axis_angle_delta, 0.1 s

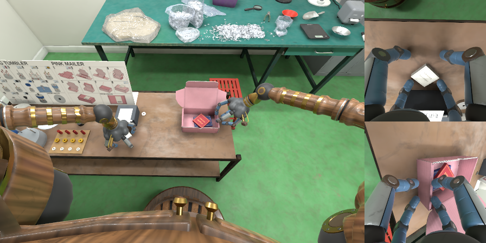R 637 -146 64, -7 56 -83, 63 67 40, 48, tips 0 -34 179, 34 0 179, 0 34 179, -33 0 179. L 445 402 21, 7 1 -100, -80 60 -5, 97, tips 0 58 179, 58 0 179, 0 -58 179, -58 0 179. Base. Camera 101 11 857, 52 7 -85, 14 -99 0

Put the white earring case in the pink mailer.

right position: -0.1 -0.1 -0.6; rotation: -0.98 -0.19 -0.02 0.8; gripper: 4.6; thumb: 0.0 0.0 0.0; index: 0.0 -0.6 0.1; middle: -0.4 -0.2 0.0; ring: 0.0 0.0 0.0
left position: -0.1 -0.1 -0.2; rotation: -0.20 0.98 0.00 0.6; gripper: 9.7; thumb: 0.0 0.0 0.0; index: 0.0 0.0 0.0; middle: 0.0 0.0 0.0; ring: 0.0 0.0 0.0
base: 0.0 0.0 0.0
